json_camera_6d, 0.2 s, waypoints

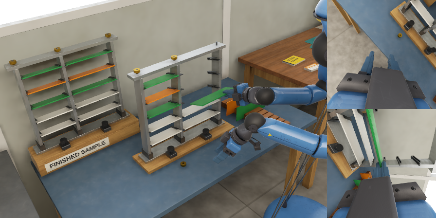R 298 -75 1575, -56 -10 82, -25 -93 -28, 4. L 218 185 1333, -48 61 63, 27 -58 77, 42. Base. Camera 1074, -7 -85 -52
{"right": {"position": [0.298, -0.075, 1.575], "rotation": [-0.790, 0.360, -0.496, -0.246, -0.928, -0.281], "gripper": 0.004}, "left": {"position": [0.218, 0.185, 1.333], "rotation": [-0.832, -0.543, -0.115, 0.273, -0.580, 0.767], "gripper": 0.042}, "base": [0.000, 0.000, 0.000]}

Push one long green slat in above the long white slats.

{"right": {"position": [0.277, -0.078, 1.588], "rotation": [-0.782, 0.362, -0.507, -0.220, -0.922, -0.319], "gripper": 0.000}, "left": {"position": [0.219, 0.185, 1.333], "rotation": [-0.832, -0.543, -0.114, 0.275, -0.582, 0.765], "gripper": 0.042}, "base": [0.000, 0.000, 0.000]}
